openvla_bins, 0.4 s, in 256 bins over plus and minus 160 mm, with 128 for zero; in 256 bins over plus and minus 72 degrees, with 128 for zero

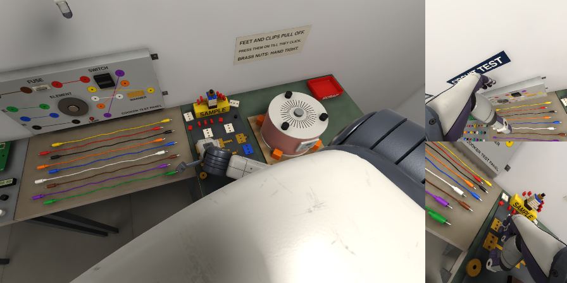R -29 66 784, 0 50 87, -27 -84 48, 25, tips 16 19 106, 17 75 107, 6 44 74, -10 40 66, -21 39 59. L -292 -273 386, 0 50 87, 56 72 -41, 96, tips 15 12 123, 21 -106 124, 4 -106 125, -13 -107 122, -28 -104 102. Base. Head -34 60. Camera 1522, 0 -50 -87

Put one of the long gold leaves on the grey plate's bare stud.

129 134 140 128 128 129 70 128 128 128 127 129 128 128 128 128 128 128 128 128 128 128 128 128 128 128 128 128 255 128 128 128 128 128 128 128 128 128 128 128 128 128 128 128 128 128 128 128 128
